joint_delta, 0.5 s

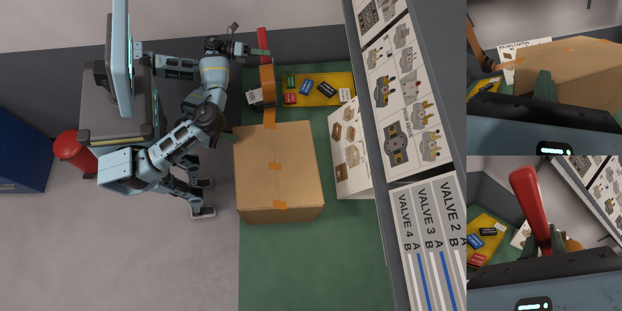R joints 113 -16 -90 70 19 -102 36, 573 114 1297, 95 -27 -13, -6 -59 80, 22. L joints 85 -3 -93 119 -11 -101 64, 392 -146 1160, 93 -36 -8, -36 -86 -35, 0. Torso joints 503. Base. Camera 440 -678 2171, -6 41 -91, 98 -15 -13

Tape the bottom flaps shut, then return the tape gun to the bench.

R492525494539494488505478 L499501501500508501498500 B500500500
